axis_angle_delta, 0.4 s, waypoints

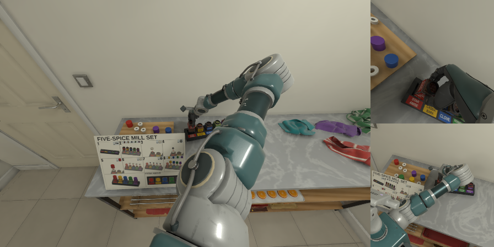R 241 -658 118, 0 15 -99, 54 -83 -12, 39, tips 15 19 124, 23 73 125, 6 73 125, -10 43 56, -22 42 51. Base. Head -70 45. Camera 79 -85 708, 24 -66 -71, -94 -34 0

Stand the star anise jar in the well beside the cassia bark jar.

position: 0.0 0.0 -0.3; rotation: -0.96 0.26 -0.11 0.2; gripper: 2.4; thumb: 0.2 2.2 -0.6; index: 0.0 -1.1 -0.2; middle: -0.1 -1.1 -0.3; ring: 0.0 0.0 0.0; little: 0.1 0.0 0.1
base: 0.1 0.0 0.0
head: 0.7 -0.1
